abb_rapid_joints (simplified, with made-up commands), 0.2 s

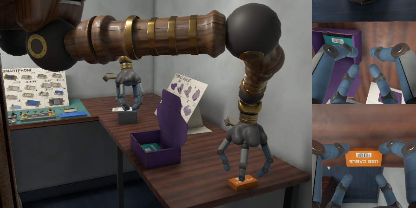R joints 56 97 -117 99 93 -62 97, 669 -385 60, 0 0 -100, 55 -83 0, 90, tips 0 -54 179, 54 0 179, 0 55 179, -55 0 179. L joints 60 101 -105 121 109 -58 -9, 552 197 177, -9 -33 -94, -51 83 -24, 40, tips 0 30 179, 30 0 179, 0 -30 179, -30 0 179. Torso joints 343. Base. Camera -121 -951 538, 56 79 -25, 81 -58 1
T_ROB_R: MoveAbsJ [56.1,97.0,-117.3,99.0,93.3,-61.9,96.8], v10, fine, tool0;
T_ROB_R: g_MoveTo 89.6;
T_ROB_R: Set_thumb [0.0,-54.5,178.9];
T_ROB_R: Set_index [54.3,0.0,178.7];
T_ROB_R: Set_middle [-0.2,54.7,178.5];
T_ROB_R: Set_ring [-54.6,-0.1,178.9];
T_ROB_L: MoveAbsJ [60.4,101.1,-105.2,121.0,108.7,-58.1,-8.6], v10, fine, tool0;
T_ROB_L: g_MoveTo 39.9;
T_ROB_L: Set_thumb [0.0,29.7,178.6];
T_ROB_L: Set_index [29.8,-0.1,178.9];
T_ROB_L: Set_middle [-0.1,-29.8,179.1];
T_ROB_L: Set_ring [-30.0,0.0,179.0];
Set_torso [343.0];
Set_base [0.0,0.0,0.0];

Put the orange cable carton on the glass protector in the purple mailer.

T_ROB_R: MoveAbsJ [55.9,96.1,-117.8,98.4,92.5,-61.5,96.9], v60, fine, tool0;
T_ROB_R: g_MoveTo 90.1;
T_ROB_R: Set_thumb [0.0,-54.4,178.4];
T_ROB_R: Set_index [54.6,0.0,178.8];
T_ROB_R: Set_middle [-0.2,54.3,178.9];
T_ROB_R: Set_ring [-54.4,-0.1,179.0];
T_ROB_L: g_MoveTo 40.0;
T_ROB_L: Set_thumb [0.0,29.3,177.8];
T_ROB_L: Set_index [29.3,-0.1,178.3];
T_ROB_L: Set_middle [-0.1,-30.2,178.3];
T_ROB_L: Set_ring [-29.4,0.0,178.5];
